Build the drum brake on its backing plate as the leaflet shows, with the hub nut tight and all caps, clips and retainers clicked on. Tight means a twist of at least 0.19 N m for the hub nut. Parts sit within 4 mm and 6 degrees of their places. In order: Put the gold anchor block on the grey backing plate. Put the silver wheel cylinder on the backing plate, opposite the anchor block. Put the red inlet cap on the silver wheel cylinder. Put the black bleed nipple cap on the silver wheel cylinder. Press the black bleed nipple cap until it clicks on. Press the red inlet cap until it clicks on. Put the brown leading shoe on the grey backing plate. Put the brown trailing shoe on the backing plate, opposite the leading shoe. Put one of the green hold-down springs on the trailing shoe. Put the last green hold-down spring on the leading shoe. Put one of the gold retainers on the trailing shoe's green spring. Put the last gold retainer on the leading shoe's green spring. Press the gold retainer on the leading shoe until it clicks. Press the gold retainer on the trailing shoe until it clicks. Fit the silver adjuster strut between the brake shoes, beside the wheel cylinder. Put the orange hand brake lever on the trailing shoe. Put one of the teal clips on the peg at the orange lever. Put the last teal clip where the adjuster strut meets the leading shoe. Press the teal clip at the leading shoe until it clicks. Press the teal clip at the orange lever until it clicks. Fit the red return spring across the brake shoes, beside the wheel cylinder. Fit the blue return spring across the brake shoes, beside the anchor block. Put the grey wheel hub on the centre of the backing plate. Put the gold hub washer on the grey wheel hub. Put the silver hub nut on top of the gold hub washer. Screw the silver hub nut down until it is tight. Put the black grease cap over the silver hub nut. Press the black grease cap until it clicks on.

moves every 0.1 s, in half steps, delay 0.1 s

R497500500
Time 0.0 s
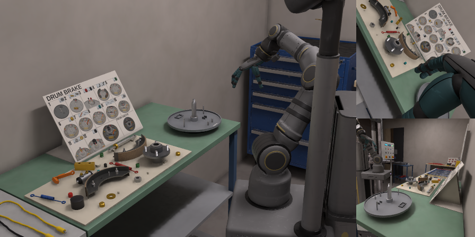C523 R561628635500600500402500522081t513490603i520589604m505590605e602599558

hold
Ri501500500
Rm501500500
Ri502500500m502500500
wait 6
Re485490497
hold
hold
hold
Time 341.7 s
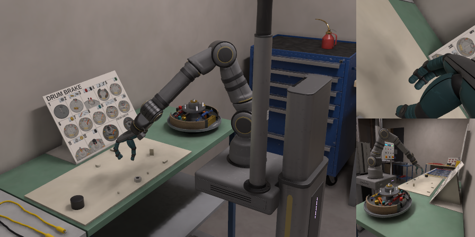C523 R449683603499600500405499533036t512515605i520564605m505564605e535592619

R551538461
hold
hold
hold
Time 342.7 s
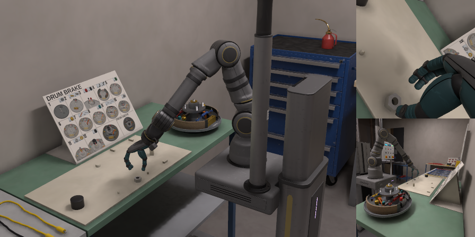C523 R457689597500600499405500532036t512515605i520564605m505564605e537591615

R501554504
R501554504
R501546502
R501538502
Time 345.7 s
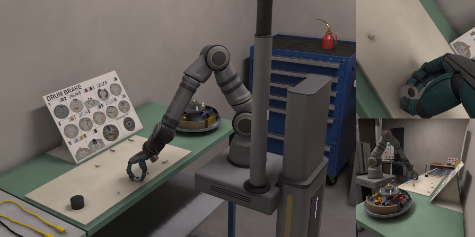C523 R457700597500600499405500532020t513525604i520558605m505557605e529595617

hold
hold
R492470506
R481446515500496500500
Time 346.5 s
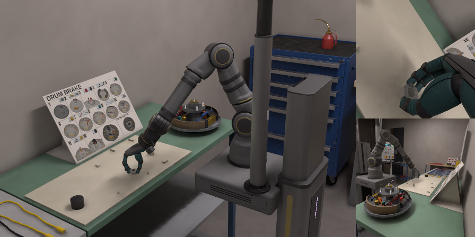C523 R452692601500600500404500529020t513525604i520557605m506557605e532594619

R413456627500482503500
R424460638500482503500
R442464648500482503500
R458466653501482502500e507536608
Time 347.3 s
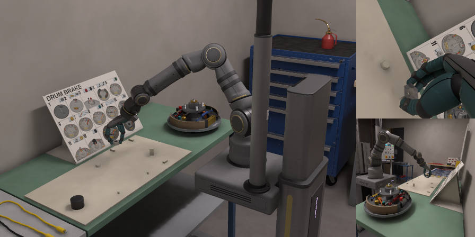C523 R434681640500600500401500512020t513525604i520557605m506557605e532601644

R569472643498484501500
R580472638500484500500
R592472631500484500500e601540569
R600472625500482500500
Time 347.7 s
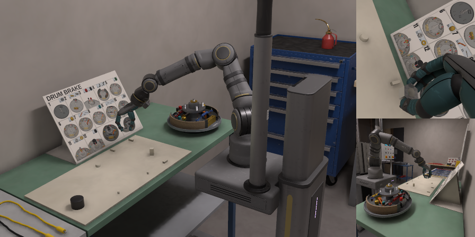C523 R443677662500600500400500504019t513525604i520557605m506557605e543605656

R610472617500482500500
R617472610500482500500
R625474601500480500500
R629474590500480500500
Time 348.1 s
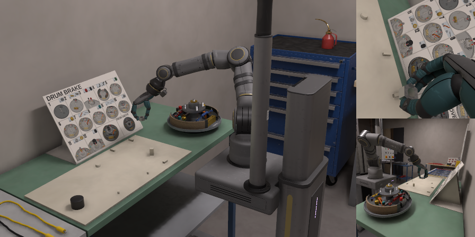C523 R459673680500600500400500495019t513525604i520557605m506557605e559611664

R636474580500478500500
R642474570500476500500
R646472559500474500500e595538496
R648472553499470498500
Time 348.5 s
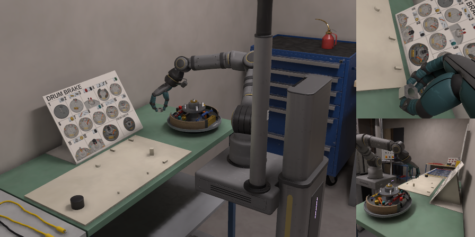C523 R478669693499600500401499484019t513525604i520557605m506557605e575617666

R639474563499468498500
R625476578500468497500
R603480605500468497500
R585486621500470497500t501509498i499495498
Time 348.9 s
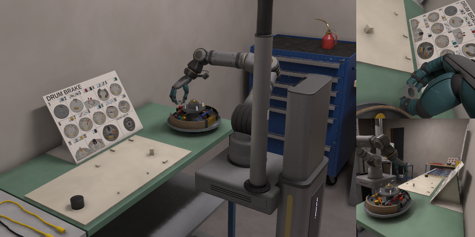C523 R500665702499600500405499469019t513525604i520557605m506557605e586622665

R565502619499474498500
R549516604499480498500
R531520570
hold
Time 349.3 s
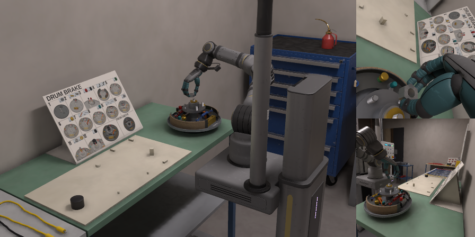C523 R511663719498600500410498456020t513525604i520557605m506557605e580629671

hold
R499502506500498497500
R498500501
hold
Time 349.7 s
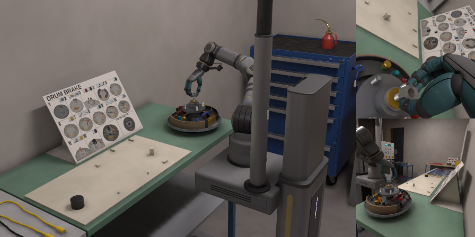C523 R514665724499600500411499454020t513524605i520557605m506557605e576631673

hold
R498506497
R496512495
R498520497
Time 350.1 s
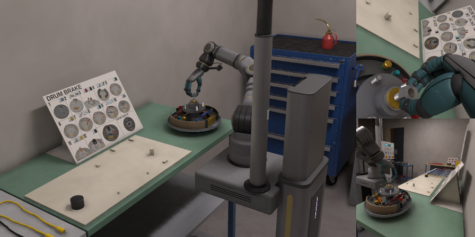C523 R513666724500600500412499453020t513524605i520557605m506557605e575631674

R499522498
R499518498
hold
hold
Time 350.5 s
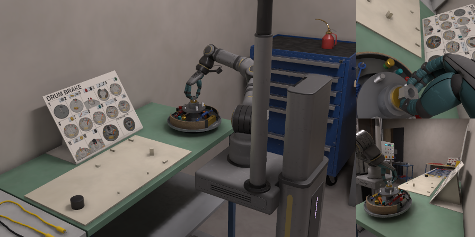C523 R513669724500600500412499453020t513524605i520557605m506557605e576632674

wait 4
R500500497
Re506506498
hold
hold
R499500498
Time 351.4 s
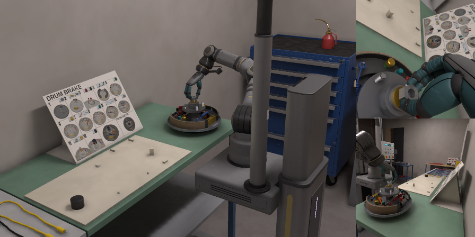C523 R513669724500600500412500453020t512525604i520557605m506557605e577632674

hold
hold
R499500498500546500500t502512497i499495499m500493498
R499500498500590500500t503515496i499493499m499492497
R500498497500630500500t503516495e593424421
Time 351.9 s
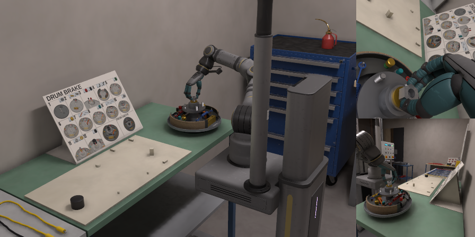C523 R513669724500600500410500456020t512524605i520556605m506556605e578632673

R500500497500646500500i499493498m499492497
R498500497498652501500
R498500497498654501500
R496504495498656501500
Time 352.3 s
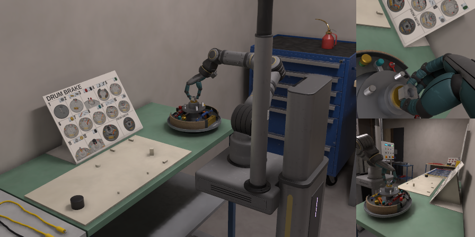C523 R513669724501600500403501523017t512525604i520556605m504554604e589619661

R498506497500656500500
R498504497501656502500e329390394
R499500498503656500500
R498494501506656501500
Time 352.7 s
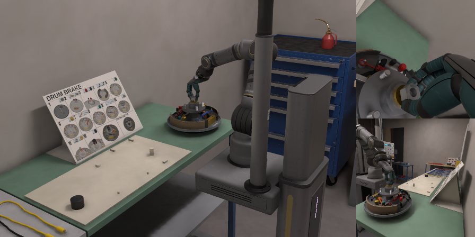C523 R513670723502600497448503586017t510526604i520556604m504554604e572596644

R498494501507656500500
R497494502506658498500
R498494504506658498500e435544577
R498494504505658496500
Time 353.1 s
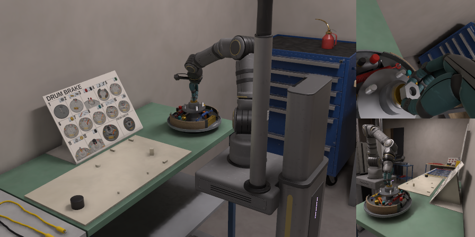C523 R513670723499600497525503597017t512526604i520557605m504554604e556594642

R498496504504658495500
R500496503501656494500
R500496503501652494500t505516495i499493498m501496498
R500496500501624494500
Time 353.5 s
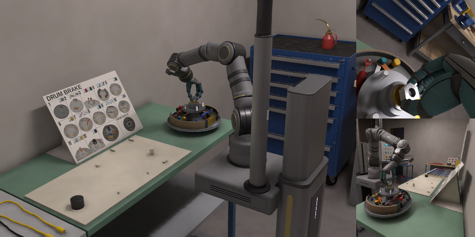C523 R513669723498600499587502549017t511525604i519555604m504553604e546603655

R501496502499592496500
R501496502500564497500
R501496502500552497500
R501496502500546497500
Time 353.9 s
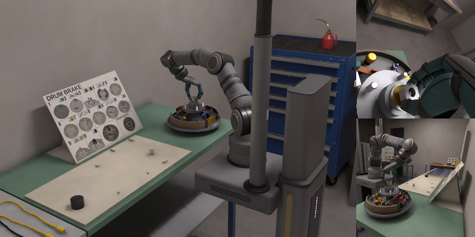C523 R513670723499600500600501494017t511525604i520555604m505554604e537615663

R504498502499544498500
R504498502499544498500t506516495e465542507
R504496502500534500500
hold
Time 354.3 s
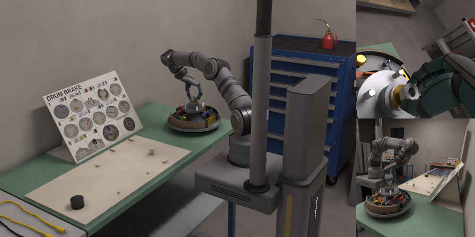C523 R513670723500600499596500471017t511525604i520555604m505554604e534621666

hold
hold
hold
hold
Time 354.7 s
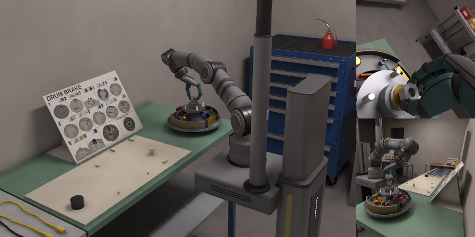C523 R513670723499600500593500463017t512525604i520555604m505554604e531623666

R504494502t506515495m500496499e492500496
R503494500t503507499i500497500m500498500
Rt500499500i500501500m500501500
R502492499500494500500i500501500
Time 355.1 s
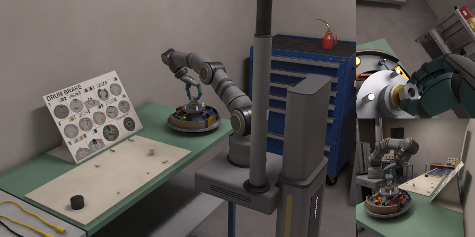C523 R513669723500600500593500462018t512524605i520556605m505554605e531623665

R500494500500456500500t500499500i500502500m500502500
R500496500500412500500t500499500i500503500m500503500
R500496500501374502500t500497500i500504500m500504500
R502498499501354502500t501493499i500506500m500507500
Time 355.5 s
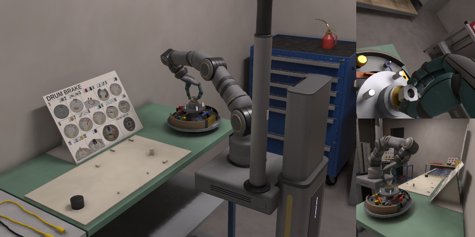C523 R513669723500600500599500485023t512522605i520558605m505557605e531618662

R500498497501346502500i500504500
R500498497502342499500t501496500
R499498496502342499500
R499500496502342499500
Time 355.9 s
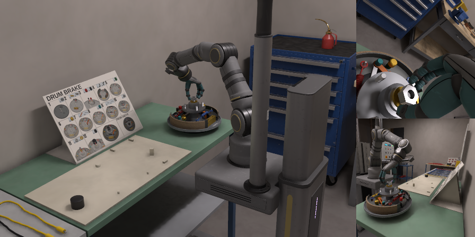C523 R513669724499600500580501559035t512516604i520563605m505563605e540601649

R499500496501344502500
R499500496501348502500i500500501
R499498498501358502500e560480464
R500498503502372503500
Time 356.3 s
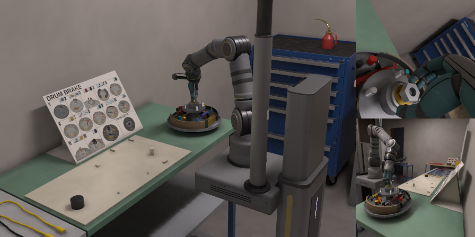C523 R513669722500600498512502599035t512515605i520563605m505563605e550592637

R502496506502380503500
R500496507502382503500
R500496507504380505500
R498492507502372506500e608548579
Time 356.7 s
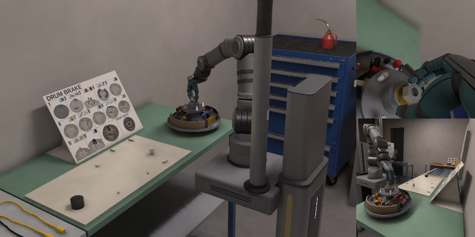C523 R513670722502600498451503587035t512515605i520563606m505564605e558592636

R498490507500360507500
R498488504500352507500
R501490504500346507500
R502494503500344507500
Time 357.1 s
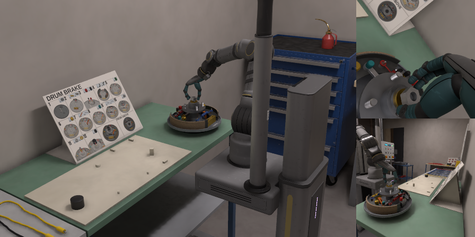C523 R512669723503600500406502534035t512516605i520563606m505563605e573600649

R502498503496342505500
R504502502497342502500
R504506502496344501500
R504506499496372501500
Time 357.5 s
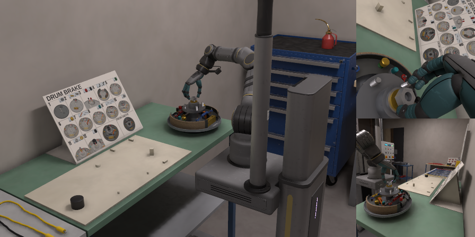C523 R513668723500600502411501455035t512516605i520563606m505563605e574617666

R502506496494416499500
hold
hold
hold
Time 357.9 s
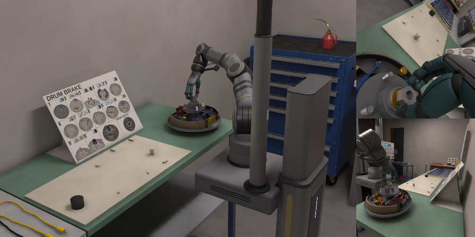C523 R513668723499600500440500420035t512516605i520563606m505563605e559629675

hold
Rt500501500i500498500
R500500500500500500500t500506500i500494500m500496501
Ri500494500
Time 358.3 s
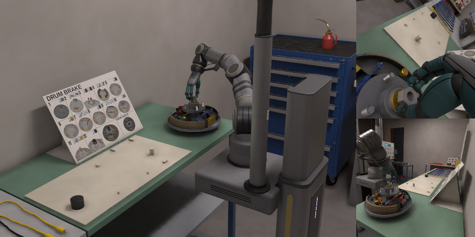C523 R513669723500600500441500419034t513516605i520562606m505563605e558630675

Rt500506500i500494500m500496501
Rt500502500i500494500m500494500
R500498500t500500499i500494500m500494500
Rt500499500i500493500m500494500
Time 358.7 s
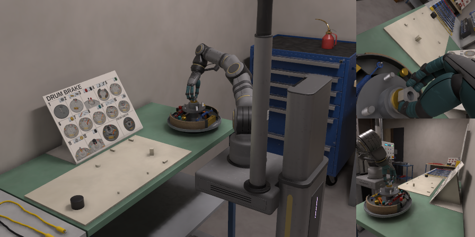C523 R513669723500600500441500419023t513520605i520555606m505558606e558630675

Ri500499499m500494499
Rm500494499
Rt501505499i499494498m500498499
Rt501511498i499491498m500495498
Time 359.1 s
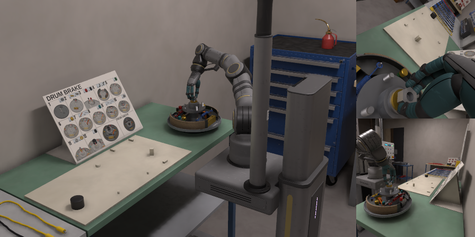C523 R513669723500600500441500419022t512519605i520554605m505553606e558630675

Rt501517495i499488497m499492496
Rt501517495m499491496
Ri498488496
Ri497490497m500491496
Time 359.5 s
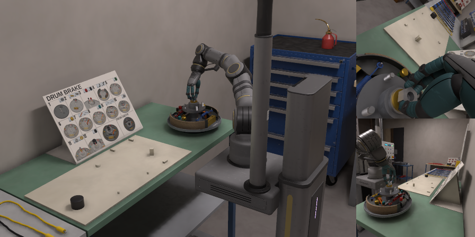C523 R513669723500600500441500419017t513522604i521550605m505553605e558630675

R498500501500528500500m500490496
R498498501500570500500
R498498501500614500500
R498498501500640500500
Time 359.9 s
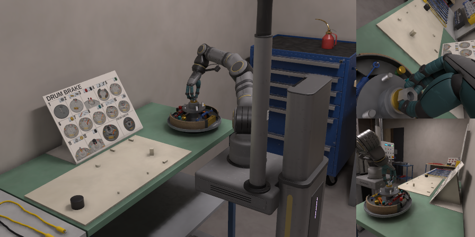C523 R513669723500600500428500430017t513522604i521551606m505553605e561627674

R498498501500652500500e595388400
R500498500498658501500
R500498500498658501500
R503500500498660501500
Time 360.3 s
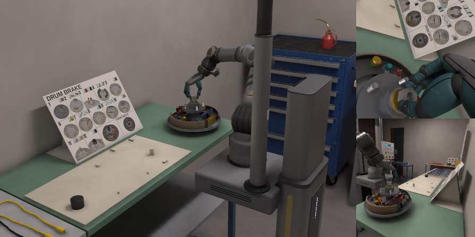C523 R512669723501600500400501499017t513521604i520550606m505552605e576612662

R503502500500654500500
R504502499500648500500
R506502498500638500500
R506500498501630502500
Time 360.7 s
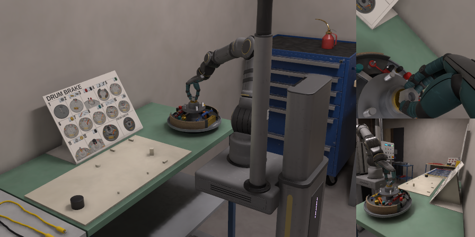C523 R512669723501600499428502570017t512522604i520550606m505553605e569596645

R505498496501624502500
R505498496503626500500t502514497i498489496m500490496
R505498496502634499500
R503498498503644498500
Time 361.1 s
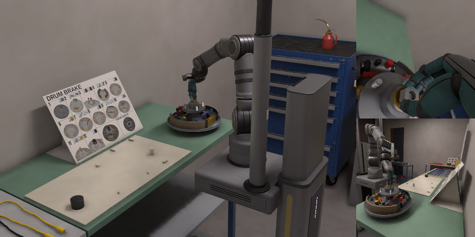C523 R512669723500600498485502599017t512524604i521551606m505555606e555591635

R503498498503652498500e443532551
R503500498505656496500t501511497i496487495m500487495
R502500496504658495500
R501500494501658494500
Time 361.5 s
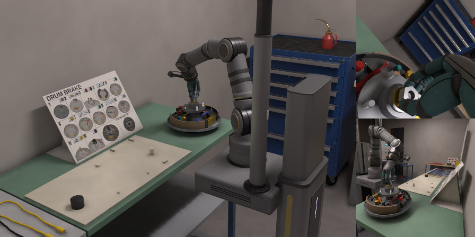C523 R513669724498600499557502582017t514523604i521551606m506554606e547595641

R500498493499658496500t500513496m499490496
R498498491499658496500
R497498492499658496500
R496498491498636497500
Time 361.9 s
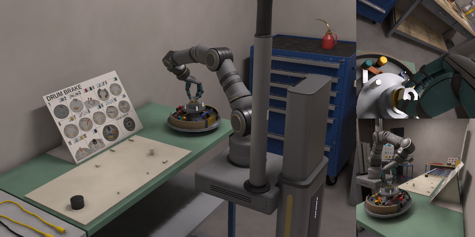C523 R513669724499600500599501515017t514522604i520551606m505553605e536607654

R496498491499594498500t499515496i498488496
hold
hold
hold
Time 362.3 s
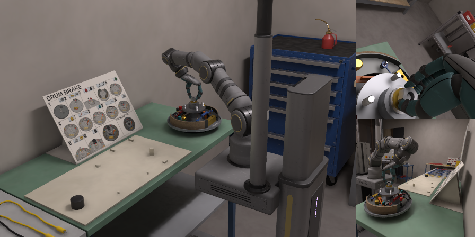C523 R514669724500600500594500466017t514522604i520551606m505553605e530621664

R495498494
hold
Rt499508498i499493498m500495498
Rt500501500i500499500m500499500
Rt500499500i500501500m500501500
R495500496t500498500i499502500m500502500
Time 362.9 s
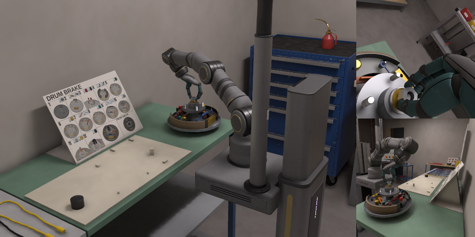C523 R513669724500600500593500464018t514522605i521551606m505553606e530622664

Rt499498500m500502500
Rt499497500i499502500m500503500
Rt499493500i500510499m500508500
Rt499495500i500511498
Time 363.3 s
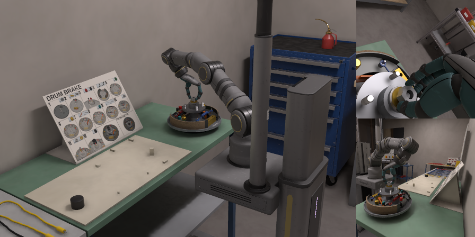C523 R513669723500600500593500464024t514519605i521555607m505556606e529623664

Rt499498500i499510498
Ri499503499
Ri499499500
hold
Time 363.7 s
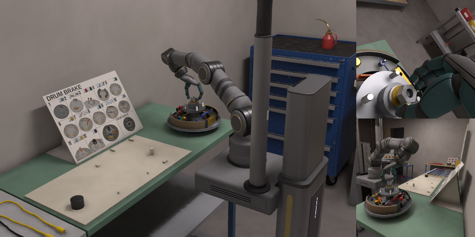C523 R513669723500600500593500464036t513516605i520564605m505563606e529623664

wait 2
R500500500500480500500m500500499
R500500500500438500500e522434466
R500500500500396500500
R502498499500366500500
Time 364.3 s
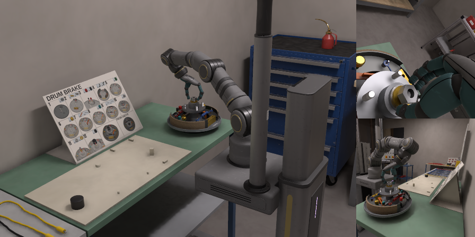C523 R513669723500600500597500478035t513516605i520563605m505563605e530620663

R500498497501350502500
R499498496501346502500
R500498497503344500500
R499500496503344500500
